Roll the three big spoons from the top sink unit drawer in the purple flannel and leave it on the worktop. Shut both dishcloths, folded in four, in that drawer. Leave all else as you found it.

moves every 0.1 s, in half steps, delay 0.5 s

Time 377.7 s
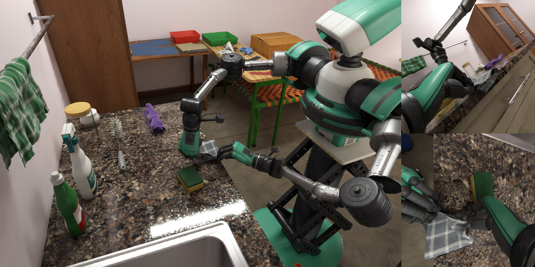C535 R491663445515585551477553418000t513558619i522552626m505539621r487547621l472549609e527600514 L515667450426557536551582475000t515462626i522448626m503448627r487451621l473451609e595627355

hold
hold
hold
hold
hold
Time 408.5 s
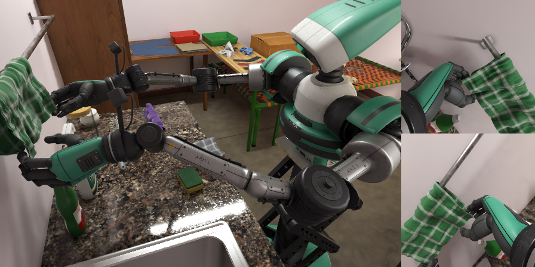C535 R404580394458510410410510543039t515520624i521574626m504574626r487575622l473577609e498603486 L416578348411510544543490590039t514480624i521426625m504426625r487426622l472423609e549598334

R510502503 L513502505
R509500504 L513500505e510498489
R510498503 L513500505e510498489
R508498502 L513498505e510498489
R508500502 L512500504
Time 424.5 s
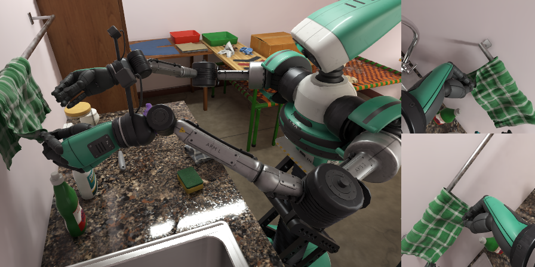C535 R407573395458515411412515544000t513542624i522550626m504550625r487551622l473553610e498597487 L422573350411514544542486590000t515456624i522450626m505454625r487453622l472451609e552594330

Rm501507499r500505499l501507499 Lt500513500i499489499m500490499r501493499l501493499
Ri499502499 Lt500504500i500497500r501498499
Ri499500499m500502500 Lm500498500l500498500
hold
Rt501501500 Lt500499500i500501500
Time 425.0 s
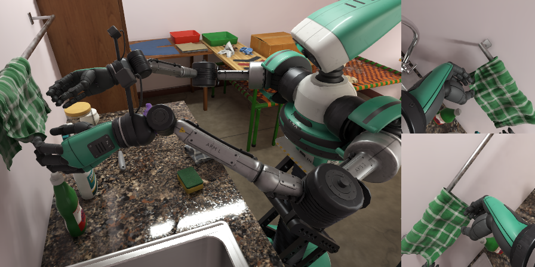C535 R407573395458515411412515544029t513523624i523568628m503567626r487570623l472570610e498597487 L422573350411514544542486590019t515469624i522436626m504435626r486432623l471431611e552594330

hold
hold
hold
hold
hold
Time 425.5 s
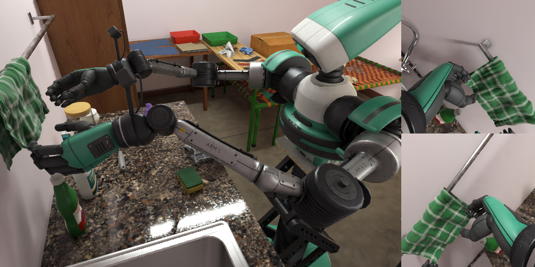C535 R407573395458515411412515544041t514518624i521575625m504574625r487575621l472577609e498597487 L422573350411514544542486590041t515481624i521425625m504426625r487425622l472423609e552594330

hold
hold
hold
R497504510499500502500 L506508492499500502500
R495510520499498506500 L513516484497500505500
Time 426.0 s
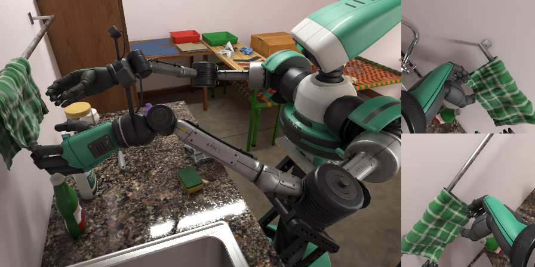C535 R407573395458515411412515544040t515519624i521575625m504574626r487575621l472577609e498597487 L422573350411514544542486590041t515481624i521425625m504426625r487425622l472423609e552594330

R492514525498498508500 L515522479496500507500
R491514522496500507500 L513520479499500506500
R490512520497500505500 L506516479500500504500
R487512518 L497510479498500504500
R480510512499500502500 L488506476
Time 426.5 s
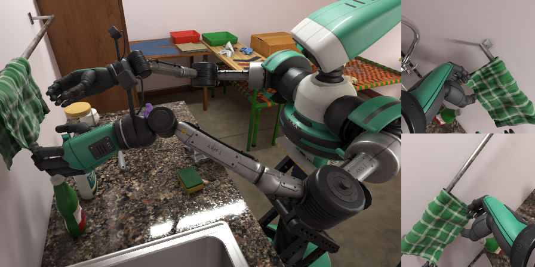C535 R406573396457514411411514544040t515519624i521575625m504574626r487575621l472577609e498598487 L423574349411514544542486590041t515481624i521425625m504426625r487425622l472423609e552594330

R475510505499500502500 L483500476
R473506500 L481498475
R476506499 L480498477
R487502500 L489498486
R496500500 L497498496
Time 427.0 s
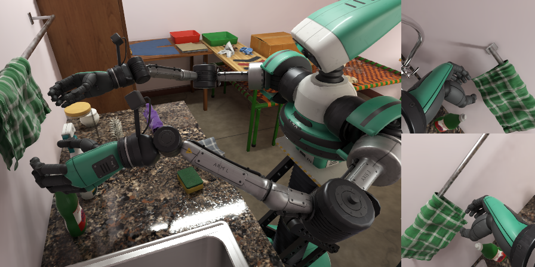C535 R404576401457511410411510544040t515519624i521575625m504574626r487575621l472577609e498602492 L425578344411511543542490590041t515481624i521425625m504426625r487425622l472423609e556599326

hold
hold
hold
hold
hold
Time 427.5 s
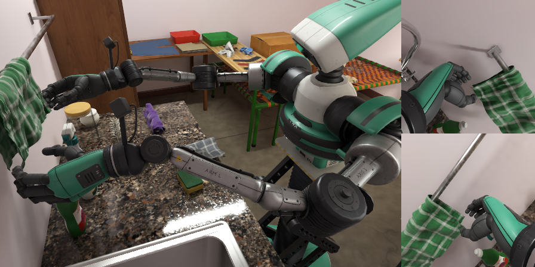C535 R398579402458510410410510543040t515519624i521575625m504574626r487575621l472577609e498601489 L420578338411511544543490590041t515481624i521425625m504426625r487425622l472423609e553597328

hold
hold
hold
hold
hold
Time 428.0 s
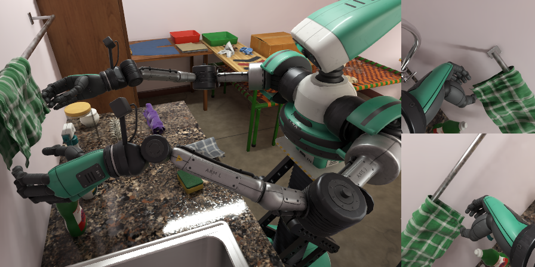C535 R398578402457510410410510544040t515519624i521575625m504574626r487575621l472577609e498601489 L420578338411511543542490590041t515481624i521425625m504426625r487425622l472423609e553597328

hold
hold
hold
hold
hold
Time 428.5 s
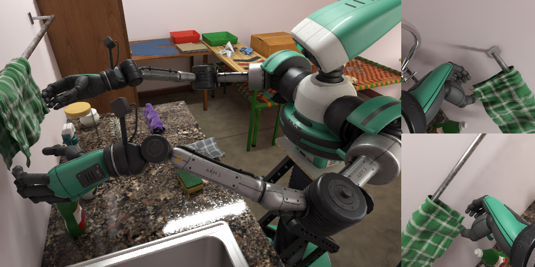C535 R398578402457510410410510544040t515519624i521575625m504574626r487575621l472577609e498601489 L420578338411511543542490590041t515481624i521425625m504426625r487425622l472423609e553597328

R497500492 L493500501
R495500484 L485500504
R492498480 L481498506501500503500
R494498481 L484498505
R497498483 L487500507e487488512
R501498480 L489498512e492490512
R505498482 L492498516
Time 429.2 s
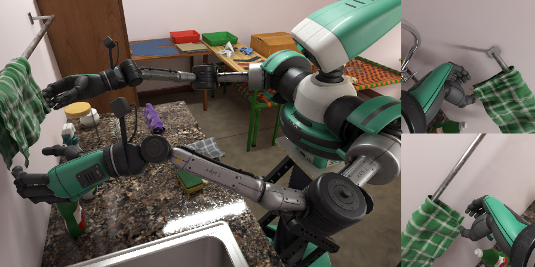C535 R397579402457510410411510544040t515519624i521575625m504574626r487575621l472577609e498601488 L420578338410511543542490590041t515481624i521425625m504426625r487425622l472423609e553597329

R507498481 L495498520
R509500482 L495500518
R509500482 L495500518
R511500483e500496496 L495500518
R511500483 L499498520
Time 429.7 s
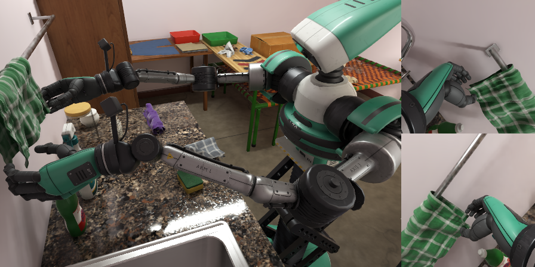C535 R396579397457510410410510544040t515519624i521575625m504574626r487575621l472577609e497600482 L415578340410509543543490590041t515481624i521425625m504426625r487425622l472423609e550596333

R513498484 L500498518
R514498485 L500498518
R509498491 L501500512
hold
R500500500
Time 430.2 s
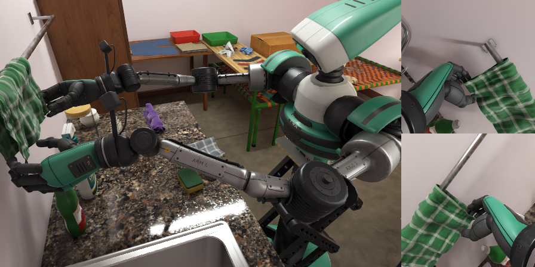C535 R398579392457510410410510544040t515519624i521575625m504574626r487575621l472577609e498600480 L414578345410509543542490590041t515481624i521425625m504426625r487425622l472423609e548596335

hold
hold
hold
Rt500505500i500495500m500494500r500495500l500495500 Lt500495500i500505500m500505500r500505500l500505500
hold
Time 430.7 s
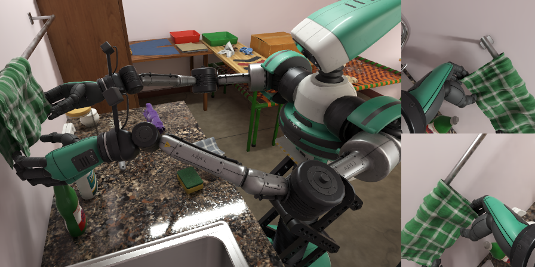C535 R400578389457510410411510544040t515519624i521575625m504574626r487575621l472577609e498600479 L414578348410509543542490590041t515481624i521425625m504426625r487425622l472423609e547596336

Ri500495500m500494500r500495500l500495500 Li500505500r500505500l500505500
Rt500504500i500495500m500494500r500495500l500495500 Lt500496500i500505500m500505500r500506500l500505500
Rt500503500i500495500m500494500r500495500l500495500 Lt500496500i500505500m500505500r500506500l500505500
Rt500503500i500495500m500494500r500495500l500495500 Li500505500r500506500l500505500
Rt500504500i500495500m500494500r500495500l500495500 Lt500496500i500505500m500505500r500506500l500505500
Rt500504500i500495500m500494500r500495500l500495500 Lt500496500i500505500m500505500r500506500l500505500
Rt500504500i500495500m500494500r500495500l500495500 Lt500496500i500505500m500505500r500506500l500506500
Rt500504500i500495500m500494500r500495500l500495500 Lt500496500i500505500m500505500r500506500l500506500
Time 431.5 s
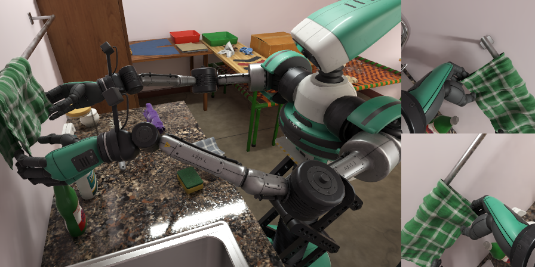C535 R400578389457510410411510544029t515524624i521569625m504567626r487569621l472571609e498600479 L414578348410509543542490590030t515476624i521431625m504431625r487431622l472429609e547596336

Rt500504500i500495500m500494500r500495500l500495500 Lt499496500i500505500m500505500r500506500l501506500
Rt500504500i500494500m500494499r500495500l500495500 Lt499495500i500505500m500505500r500506500l501506500
Rt500504500i500494500m500494499r500495500l500495500 Lt500495500i500506500m500505500r500506500l500506500
Rt500505500i500494500m500494500r500495500l500495500 Lt500495500i500506500m500505500r500506500l500506500
Rt500505500i500494499r500495500l501495500 Lt500495500i500506500m500505500r500505499l500506500
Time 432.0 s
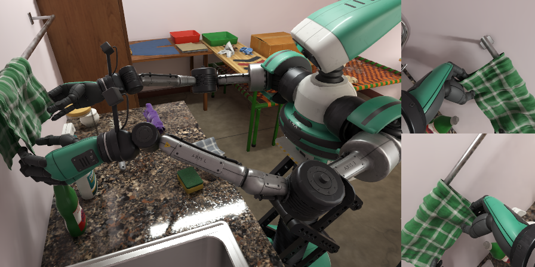C535 R400578389457510410411510544015t515530624i521561626m504558626r487561622l472563609e498600479 L414578348410509543542490590016t516470624i521439625m504439625r487441622l472437609e547596336

Rt500505500i500494499r500495500l501495500 Lt500495500i500506499m500505500l500505500
Rt499505500i500495499r500495500l501495500 Lt500495500i500505498m500505500
Rt500506500 Lt500493500m500505500
Rt500508500l500498500 Li499503499m500501499
Rt500511497i499494498m500497498 Lt502482493i498510496m501505497
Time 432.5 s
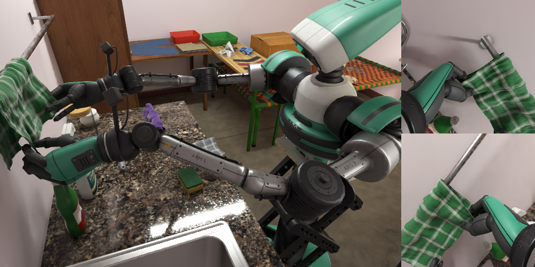C535 R400578389457510410411510544001t515535624i521553626m504549625r487554622l472555609e498600479 L414578348410509543542490590002t515464624i521447626m504446625r487450622l472446610e547596336

Rt502526489i498486494m501493496 Lt504467484i497519492m501509494
Rt505539479i497479490m501489493 Lt506458476i497525488m501513493
Rt506542476i497477488m501488493
hold
hold
